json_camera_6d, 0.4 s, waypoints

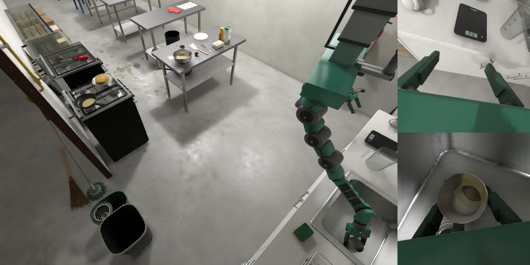R 959 704 1182, -9 98 20, -99 -12 12, 80. L 1246 -185 1507, 46 88 11, -79 46 -41, 104. Base. Camera 2154, -2 -61 -79
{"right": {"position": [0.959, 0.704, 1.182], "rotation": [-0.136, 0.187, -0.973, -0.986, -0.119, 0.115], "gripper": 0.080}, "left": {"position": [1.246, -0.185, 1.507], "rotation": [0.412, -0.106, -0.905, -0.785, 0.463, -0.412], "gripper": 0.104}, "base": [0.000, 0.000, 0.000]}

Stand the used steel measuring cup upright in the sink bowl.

{"right": {"position": [0.959, 0.704, 1.182], "rotation": [-0.136, 0.187, -0.973, -0.986, -0.118, 0.115], "gripper": 0.100}, "left": {"position": [1.246, -0.185, 1.507], "rotation": [0.412, -0.106, -0.905, -0.785, 0.463, -0.412], "gripper": 0.104}, "base": [0.000, 0.000, 0.000]}
